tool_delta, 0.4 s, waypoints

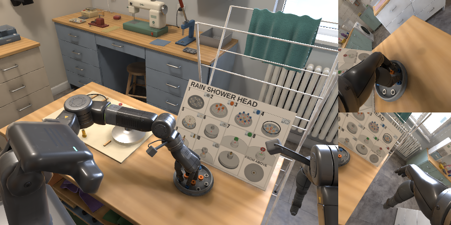R 331 494 374, 0 100 0, 55 0 84, 96, tips 15 -12 123, 21 106 124, 4 106 125, -13 107 122, -28 104 102. L 82 711 576, 0 100 0, -85 1 52, 5, tips 15 -32 124, 16 -59 127, 6 -44 73, -10 -40 65, -21 -39 59. Base. Camera 748, 2 58 81, 100 -3 0

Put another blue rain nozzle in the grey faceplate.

R499498499500500500500 L475544464500499474513t500508500i499490499m500500500r500500500l500500500 B500500500
